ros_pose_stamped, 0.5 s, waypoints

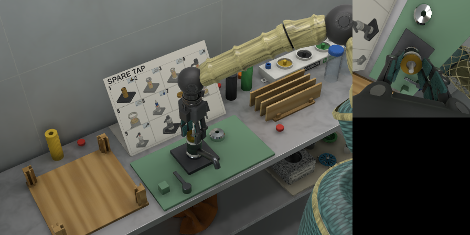R 670 207 132, 0 -1 -100, -90 -43 0, 47. Camera -526 697 1390, 69 -25 -67, -38 -92 -5
pose: {position: {x: 0.6697, y: 0.2066, z: 0.1318}, orientation: {x: 0.847, y: -0.532, z: 0.003, w: 0.001}}
gripper: {position: 0.0467}

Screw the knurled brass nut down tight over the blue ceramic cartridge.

pose: {position: {x: 0.6698, y: 0.2065, z: 0.1316}, orientation: {x: 0.846, y: -0.534, z: 0.001, w: 0.004}}
gripper: {position: 0.0599}
